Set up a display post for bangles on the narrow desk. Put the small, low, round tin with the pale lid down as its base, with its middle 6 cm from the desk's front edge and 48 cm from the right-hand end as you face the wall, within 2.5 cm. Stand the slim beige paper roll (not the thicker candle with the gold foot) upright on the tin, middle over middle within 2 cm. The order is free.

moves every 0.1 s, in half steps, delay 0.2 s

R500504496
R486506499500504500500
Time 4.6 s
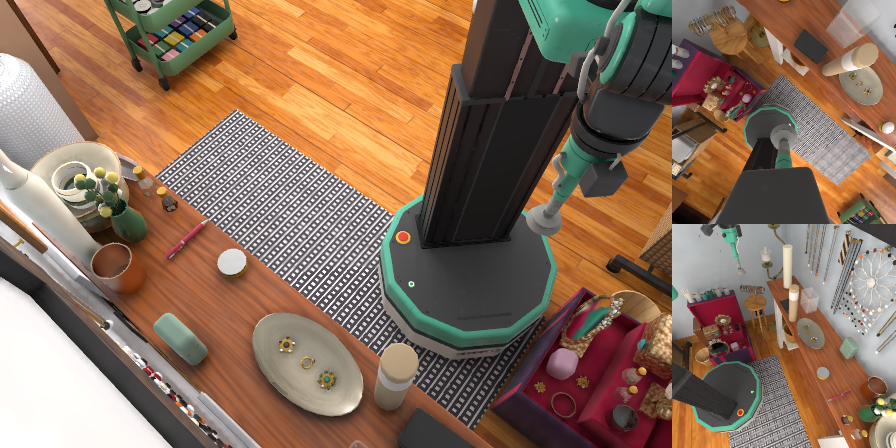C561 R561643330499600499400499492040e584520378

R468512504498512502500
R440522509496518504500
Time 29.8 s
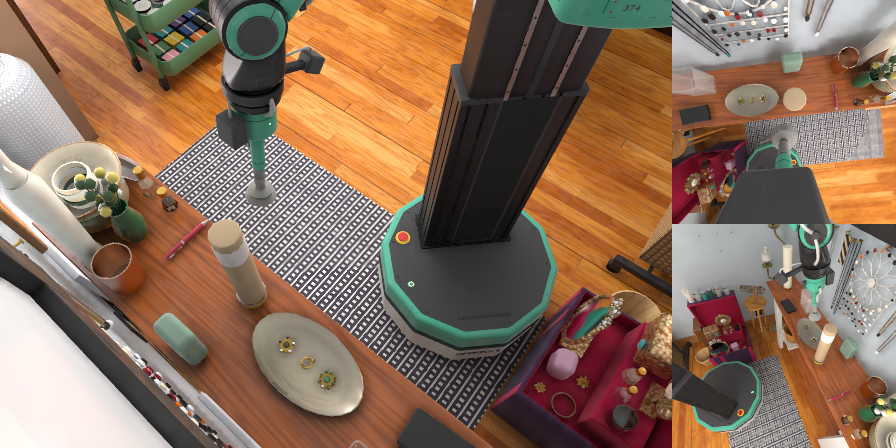C561 R466649347489599487427501568040e534538380

hold
hold
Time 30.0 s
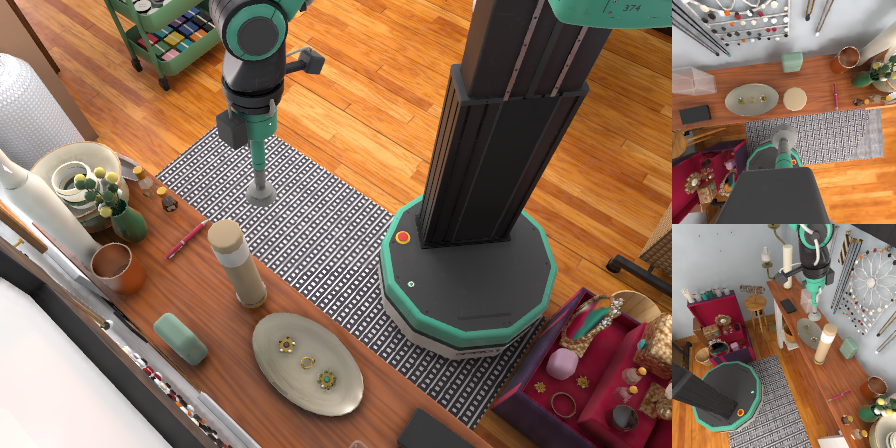C561 R466649347489599487427501568040e534538380

hold
hold
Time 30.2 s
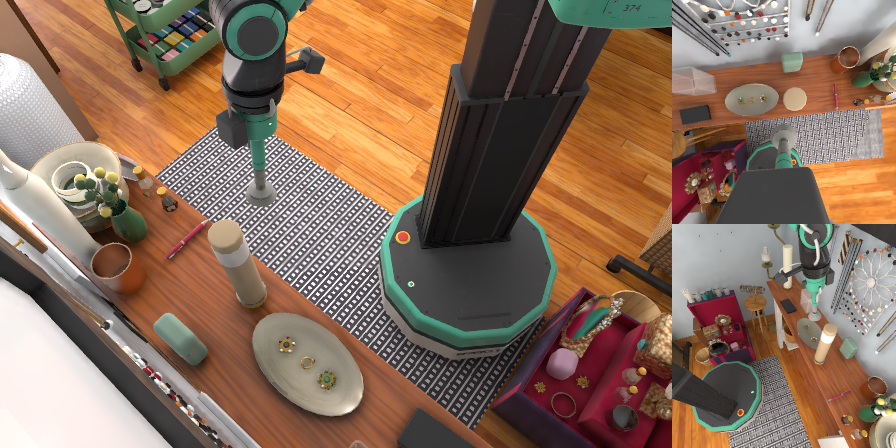C561 R466649347489599487427501568040e534538380

hold
hold
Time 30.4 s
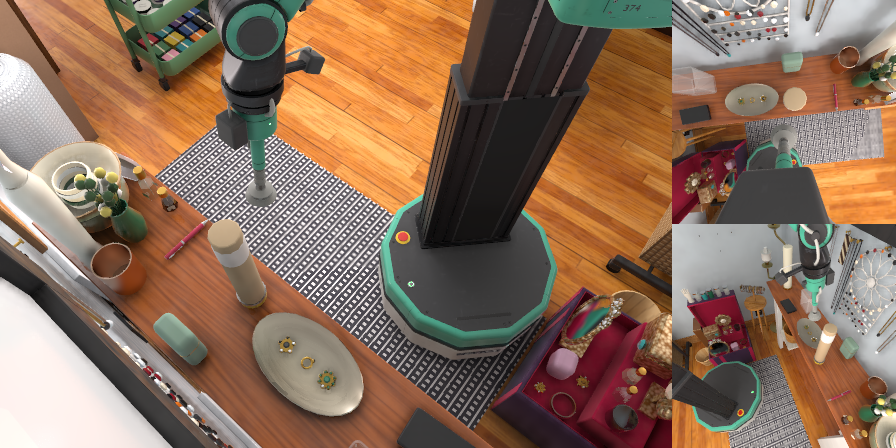C561 R466649347489599487427501568040e534538380

done
